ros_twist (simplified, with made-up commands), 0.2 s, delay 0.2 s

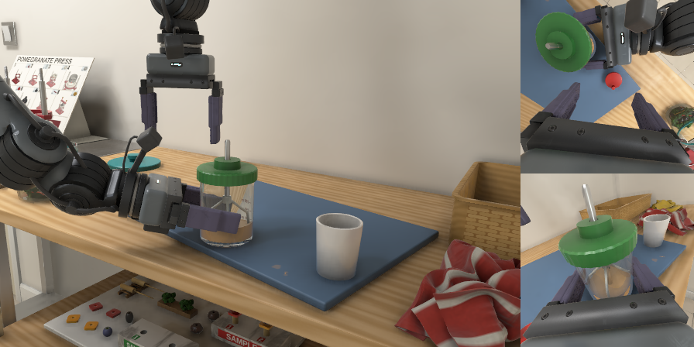R 281 135 53, 60 77 -23, 79 -62 0, 79. L 176 139 156, 0 0 -100, -83 -56 0, 94. Base. Camera 724 -308 275, -63 74 -25, 75 66 3

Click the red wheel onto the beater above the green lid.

right_twist: {linear: {x: 0.000, y: 0.000, z: 0.000}, angular: {x: 0.00, y: 0.00, z: 0.00}}
right_gripper: {position: 0.062}
left_twist: {linear: {x: -0.029, y: 0.003, z: -0.130}, angular: {x: 0.02, y: 0.02, z: 0.85}}
left_gripper: {position: 0.094}
cmd_vel: {linear: {x: 0.000, y: 0.000}, angular: {z: 0.00}}
